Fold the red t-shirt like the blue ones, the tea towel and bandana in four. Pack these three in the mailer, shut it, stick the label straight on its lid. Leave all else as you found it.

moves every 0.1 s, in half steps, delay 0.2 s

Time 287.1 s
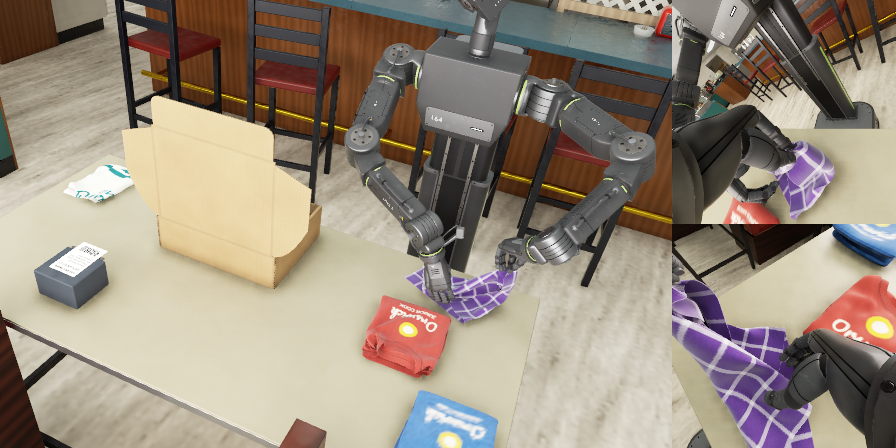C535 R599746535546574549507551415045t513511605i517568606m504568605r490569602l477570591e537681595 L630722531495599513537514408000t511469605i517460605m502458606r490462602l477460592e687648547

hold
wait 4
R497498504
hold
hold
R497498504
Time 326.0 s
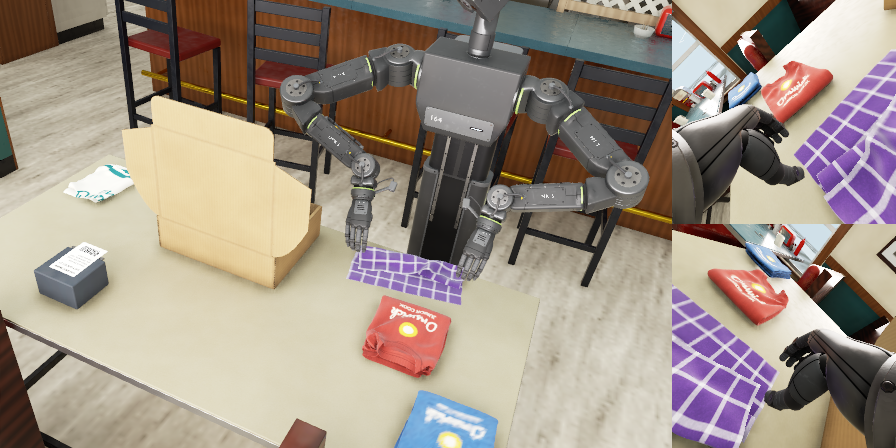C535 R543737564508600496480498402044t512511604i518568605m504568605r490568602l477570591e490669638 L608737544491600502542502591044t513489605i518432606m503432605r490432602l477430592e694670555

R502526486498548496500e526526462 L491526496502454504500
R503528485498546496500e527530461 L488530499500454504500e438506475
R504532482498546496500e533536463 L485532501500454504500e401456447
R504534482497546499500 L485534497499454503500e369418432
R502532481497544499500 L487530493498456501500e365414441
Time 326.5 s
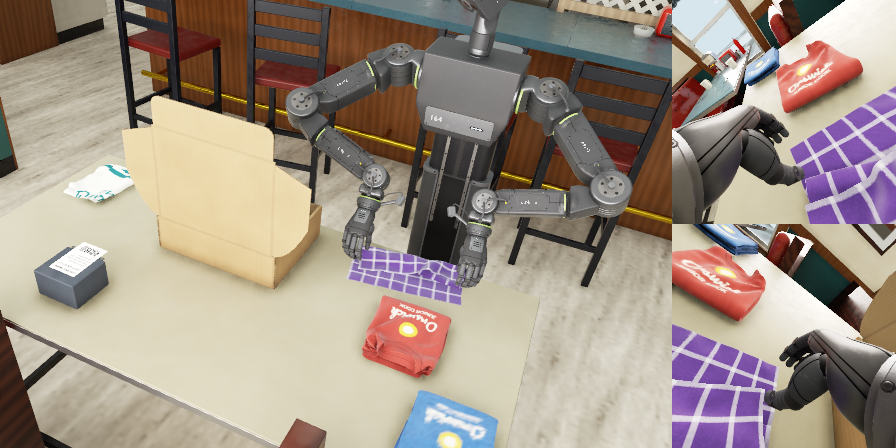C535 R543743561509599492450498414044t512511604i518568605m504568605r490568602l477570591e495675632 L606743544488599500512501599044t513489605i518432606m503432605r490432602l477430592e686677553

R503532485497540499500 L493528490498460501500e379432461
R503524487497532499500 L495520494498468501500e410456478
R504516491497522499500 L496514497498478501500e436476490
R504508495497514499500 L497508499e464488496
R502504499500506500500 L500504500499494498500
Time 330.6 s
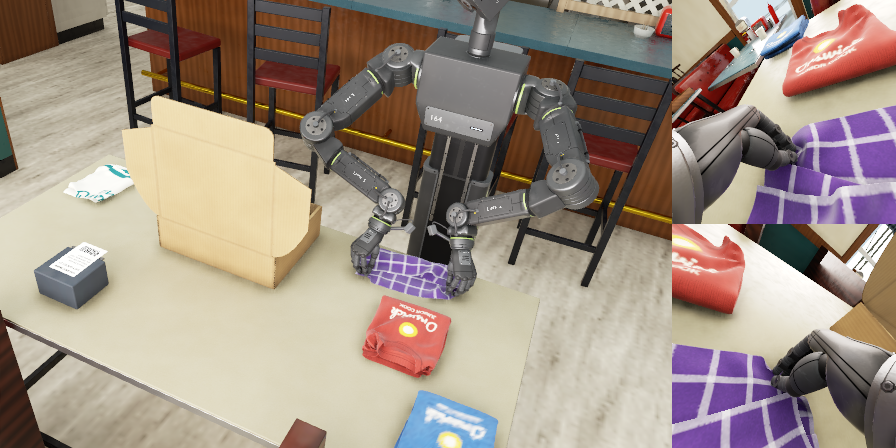C535 R547755557507599488425498434000t513532605i518542606m504543605r490539603l477541592e506687624 L602755543487599495480503598000t513469606i518459605m503456606r490460603l476459592e657666544

Rt500506500m500496501 Lt500490497m500503499
R502502504t500508499 Lt501483493i498506498m500507498
Ri499500500m500500499 Lt502476488i498511495m501509496
Rt502514495i499495498m500498498 Lt502477488i498513494m501507497
Rt503521491i499490496m501496497 Lt503480490
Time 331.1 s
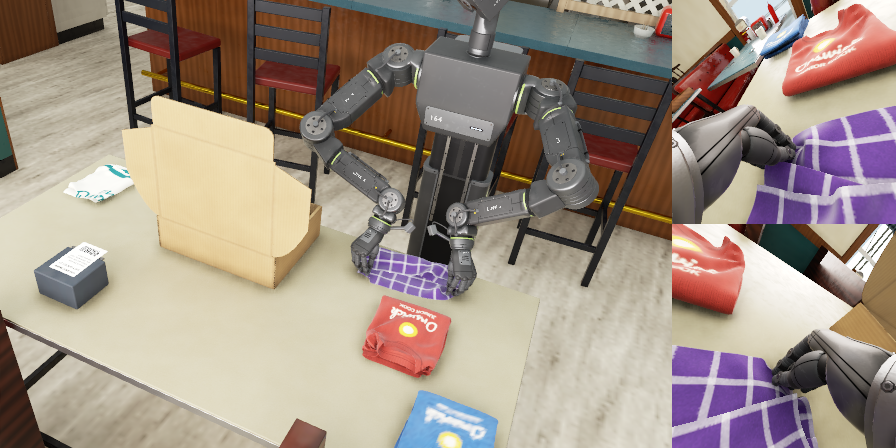C535 R547755557507599488425498434000t512534606i518542605m503538605r490538603l477540592e506687624 L602755543487599495481502598000t512461604i518456606m503460604r490462602l477461592e657667544

R501502502t503526488i498485494m501493497
hold
Rt503521490
Ri496488494
hold
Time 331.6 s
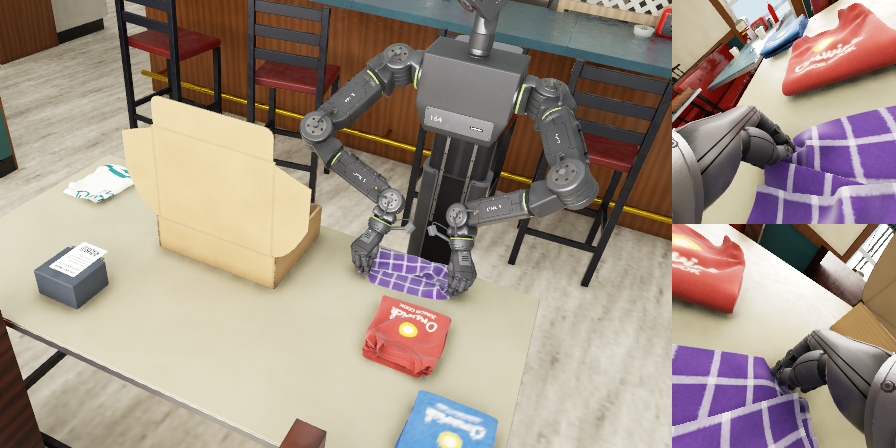C535 R547755557507599488425498434000t513541604i520540605m504537604r490538602l477540592e506687624 L602755543487599495481502598000t512460603i518456606m504460604r490462602l477461592e657667544

hold
R501500502 L501498502
R501496502500498500500 L501496502
R501492502500496500500 L501492502502504499500
R502484499500492500500 L500484500502506499500
R500478500502490499500 L500478500502510499500e505472493
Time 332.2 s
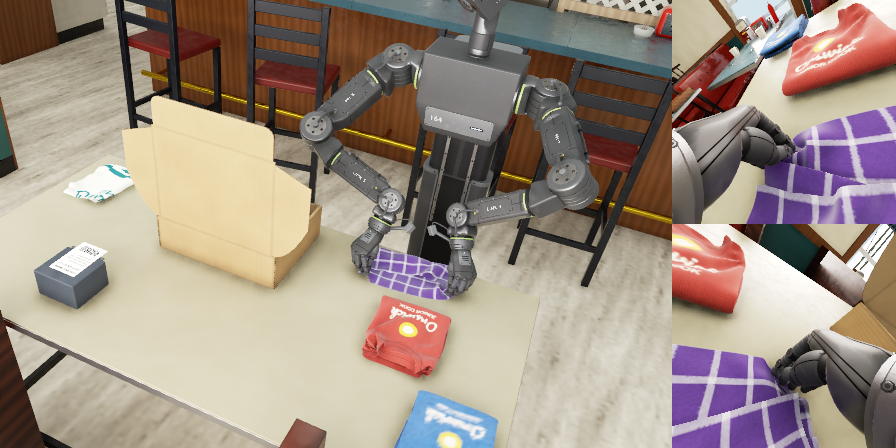C535 R547755557508599489426498433000t513542603i520541605m504537604r490538602l477540592e506687624 L602755543487599495481502598000t512460603i518456606m504460604r490462602l477461592e657666544

R500472500502488499500 L500472500502512499500
R500470500503486501500e485474497 L500470500502514499500
R500472500503486501500 L500472500502512499500
R500476500503490501500 L502478499502510499500
R500482500502492499500 L502484499502506499500
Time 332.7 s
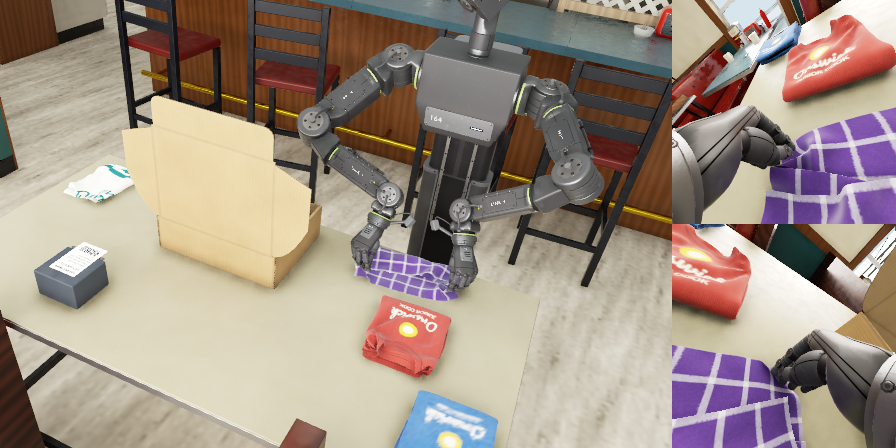C535 R547751557508599490431499428000t513543603i520541605m504537605r490538602l477540592e504685624 L602751543487599497488501599000t512460603i518456606m504460604r490462602l477461592e658662543

Rt500495501i498500500m499504501r500504500l500504500 L500490500502504499500
Rt499494501m499505501
Ri499500500 Lt503483492i499513495r500498500l500499500
Rt499497500 Lt501492496i500508497m499501500r500496500l500496500
Rt499499499i500497499m499503501 Lt500501500i500503499m499499501
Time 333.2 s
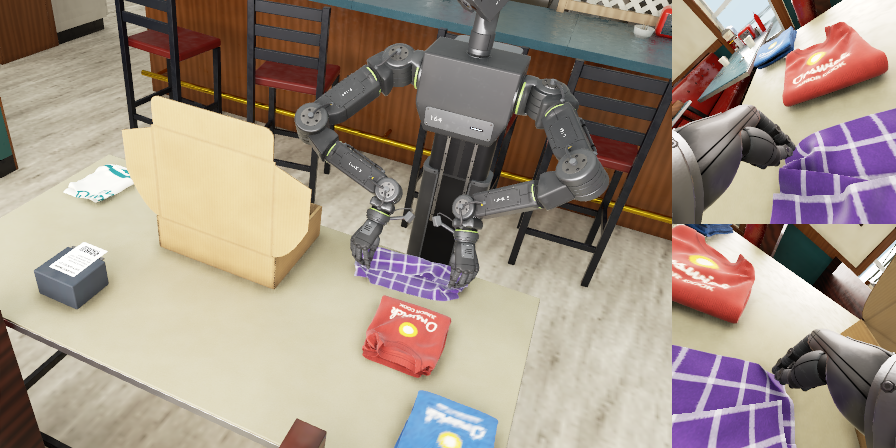C535 R547748556509599492434500425000t512540604i519544606m504538604r490541602l477543592e502682624 L602748542488599499492500600000t512460603i518456606m504460604r490462602l477461592e660659542

Lt499504500i498500500m499498501
Rt499501499i500497499 Lt500502500
Lt500499499
Lt500496498i500502499m500500501
R501498502500498500500t499498500i500499500m499504502r500502500l500502500 L501498502500502500500t500498499i501500500m500499500r499498500l500498500
R501498502500494500500t499486502i500509502m498514503r499511501l498510502 L503498501500506500500t500510501i501490502m499489501r499488501l498489502
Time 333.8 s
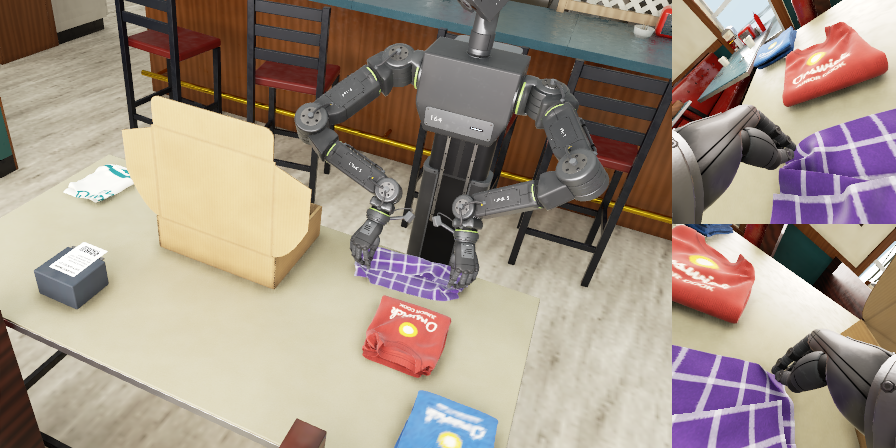C535 R547748556509599492434500425000t512540602i520543606m503539604r490542602l477543592e502682624 L602748542488599499492500600000t512464604i519457606m503458605r490458602l477457592e660659542

R501496502501488502500t499473502i501521502m499526503r499521501l499522501 L503496501500512500500t500525502i501478502m498477501r499479501l500481502
R503496501501478502500t499469501i500526500m498525502r500523500l500524500 L504496498499522498500t500529501i501471501m500474501r500477500l501475500
R502494499499470503500i500520500m501515500r501515499 L504494498497532499500i499480499m501482500r501485499l501482499
R502494499499460503500t500489499i498513498m501510499r501510499l501510498 L504496498496540497500i498490498m502490499r501490499l501489498e531488500
R500494500500456504500i498504498l501504499 L504496498498544496500i498498498m501496499r500494499l500495499e544494502
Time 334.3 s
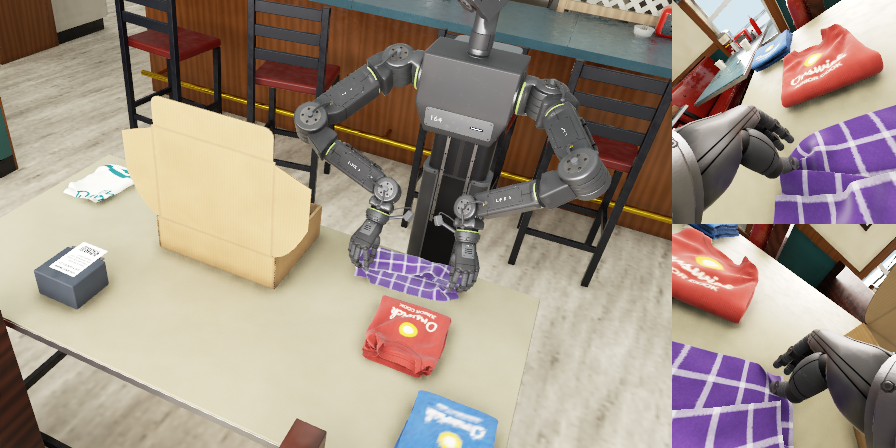C535 R547748556509599493440500420036t511515604i520563609m501563607r489563603l476565593e501680625 L602748542488599500499500600038t512486605i520434608m502436607r489437603l476435594e662658542

R500494500500452504500m501504499 L503494496498548496500t501501500e550500506
R503496501500452504500t501500501 L503494496499548498500i499500499r500498500e554504509
R503496501499452503500t501501501 L503496496497550499500e555506510
R503496501499452503500 L504496498497548499500e553506511
R502496499499452503500i499500499 L504498498496548497500e548506511
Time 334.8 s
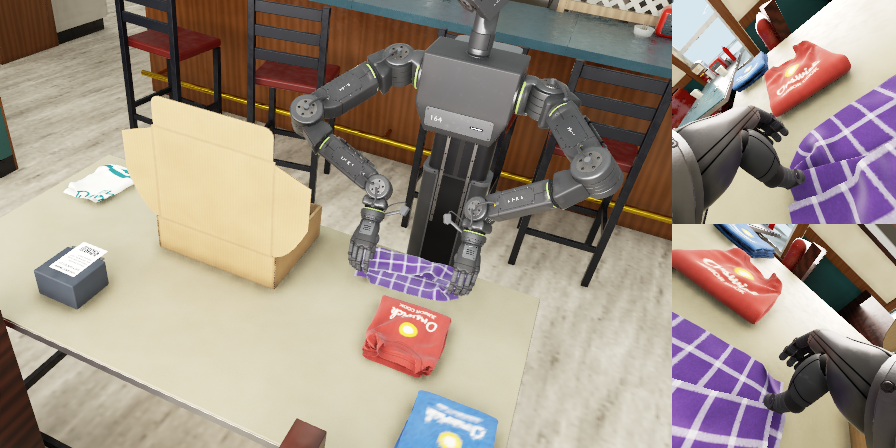C535 R547747556508600495467498406050t512508604i518570606m503570606r490570602l477572592e497676627 L602747541491600502530501595051t512493604i518429605m503429606r489429602l476427592e671657543

R502496499500450504500 L503496496498548496500e542506512
R502496499500452504500 L501498497498548496500e539504511
R502498499500452504500 L501498497499550498500e539500511
R502498499501452502500 L501498497497548499500
R502498499501450502500 L500498500497548499500
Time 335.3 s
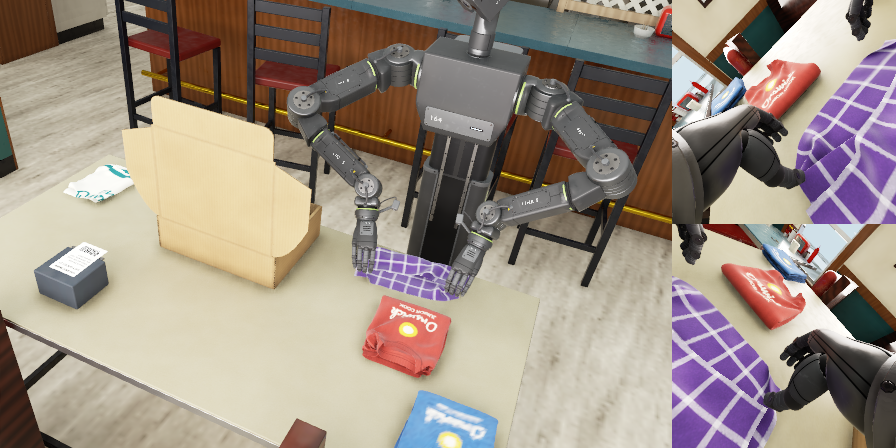C535 R547747556506600498500498400048t512509604i517570605m503570605r490570602l477572592e495670627 L603747541494600503560501580050t512492604i517429605m503429606r489429602l476427592e680658545

R503498501499450503500 L499498498497546499500
R503500501498452501500 L499500498497544499500
R503500501496452502500e510448461 L499500498498544501500
R504502498498452501500 L500500500496544502500
R504502498496452502500 L500502500496544502500
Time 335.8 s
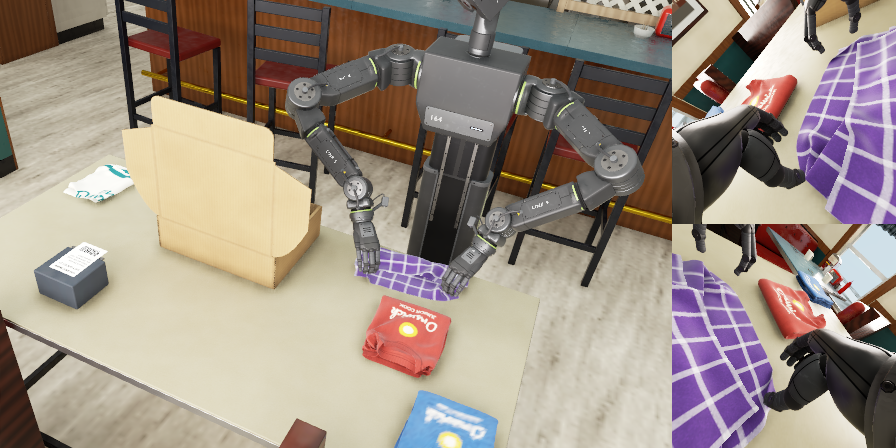C535 R548747555505600499531498405048t512509604i517570605m503570605r490570602l477572592e495664625 L603747540496600503581502559050t512492604i517429605m503429606r489429602l476427592e682656546

R504502498498452501500 L500502500496542502500
R502502499496452502500 L498504501498542501500
R501500497496454502500 L497504499498540501500
R499500498496458502500e545458443 L498504501497538499500
R500502500498464501500e529482465 L498504501497534499500
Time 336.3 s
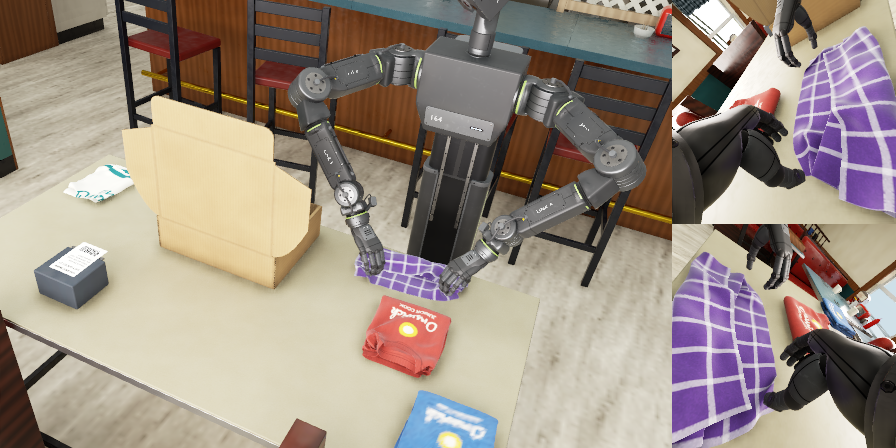C535 R549748555505600499561496421048t512509604i517570605m503570605r490570602l477572592e500651614 L602747540495600502595504532050t512492604i517429605m503429606r489429602l476427592e680652545

R501504502501464502500e519498479 L498502501497532499500
R502506504501460502500 L496504502498536501500
R501508502499458503500 L496504502498538501500
R503506501499458503500 L498506501498538501500
R504506500498464501500 L498504501497532499500
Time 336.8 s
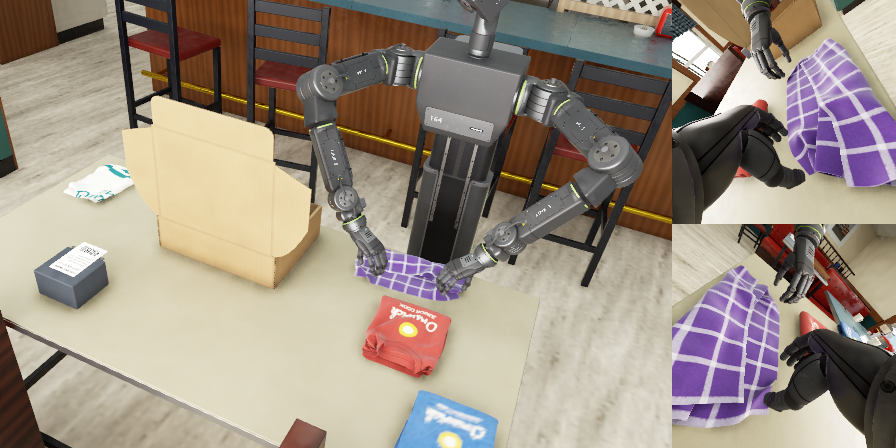C535 R549748554505600498582495443048t512509604i517570605m503570605r490570602l477572592e506647606 L602749539496600501600504505050t512492604i517429605m503429606r489429602l476427592e674649543

R503504501498472501500e512512492 L498504501497524499500
R503502501498482501500
L499500503498508501500
hold
hold
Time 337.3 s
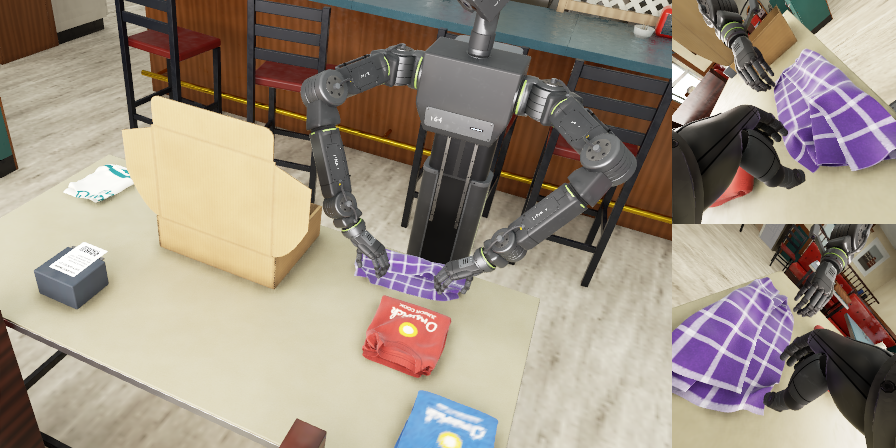C535 R549749554504600498592496461048t512509604i517570605m503570605r490570602l477572592e509648604 L601750539496600501599504486050t512492604i517429605m503429606r489429602l476427592e670648542

L500498500500500500500
hold
hold
R499500503 L497500504500498500500
R499502503e496512505 L493502504500496500500
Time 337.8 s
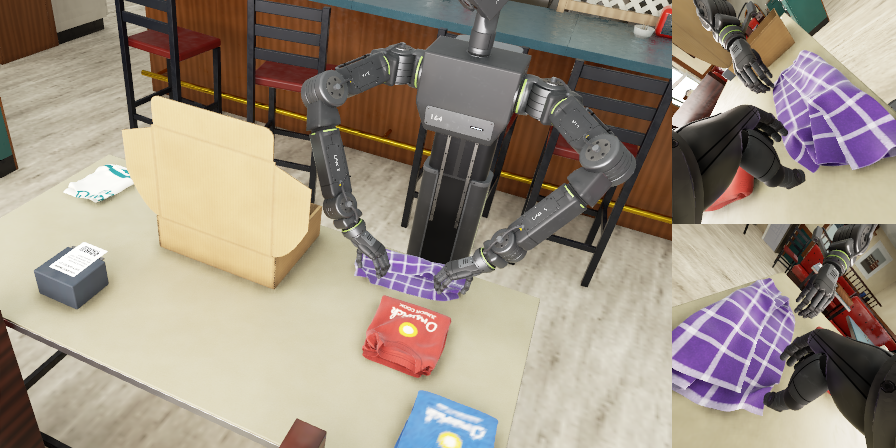C535 R549750554504600498592496462048t512509604i517570605m503570605r490570602l477572592e509648604 L601750539496600501599504485050t512492604i517429605m503429606r489429602l476427592e670648542

R499508503e496518505 L486508507500492500500
R499514503e497522504 L479514508500488500500
R499520503e499528503 L479520508500486500500
R499526503e501534502 L483526506500488500500
R501526502e500534504 L489526505
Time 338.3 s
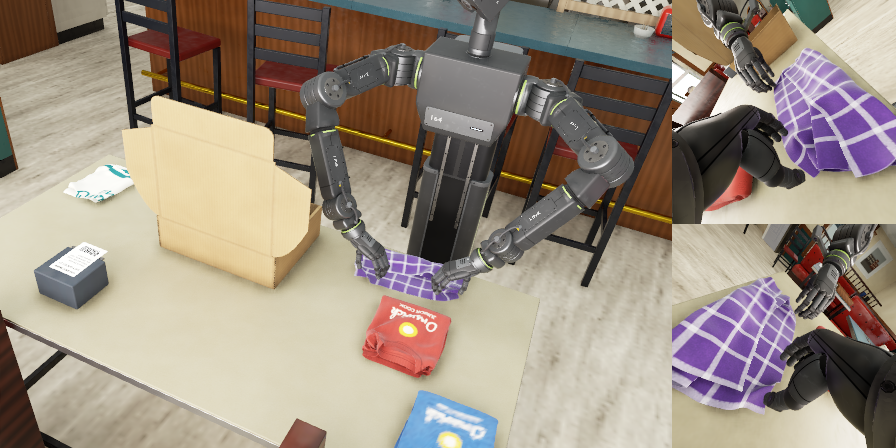C535 R549751554504600498592496462048t512509604i517570605m503570605r490570602l477572592e508650604 L599751540496600501599504489050t512492604i517429605m503429606r489429602l476427592e670650542

R501520502 L495522503
R501512502
hold
Lt500499500
Rt501500500 L501502502
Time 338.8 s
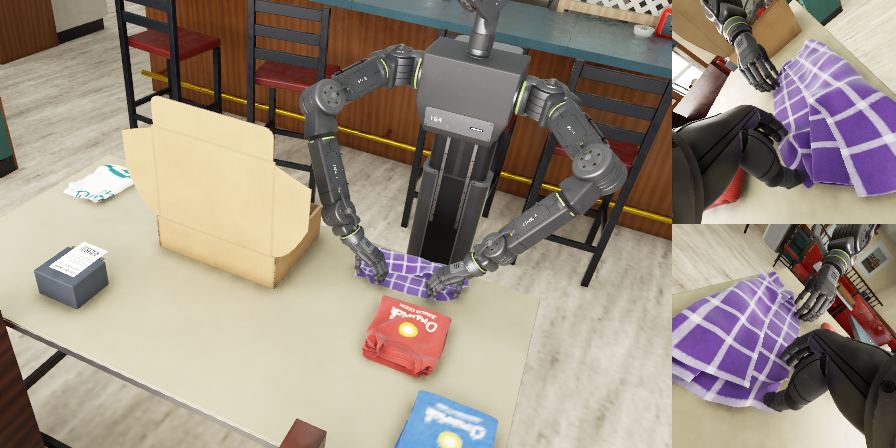C535 R549755554504600498592496462048t512509604i517570605m503570605r490570602l477572592e508655605 L597755540496600501600504494051t513493604i517429605m503429606r489429602l476427592e668655542

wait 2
R503502501t501505500i500495500m500495500r500495500l500495500 L496502502t500494500i500505500m500505499r500505500l501504500
R506502499 L495502503
R508500498i500495500m500495499r500495500l500495500e499512503 L492502502i500505500m500505500r500505500
R508500498t500505500i500495500m500494499r500494500l500495500e499512503 L492502502t501495500i500505500m500505500r500505500l500503499
R506500499i500495500m500495500r500495500l500495500e497516504 Lt501495500i500505500r500505500
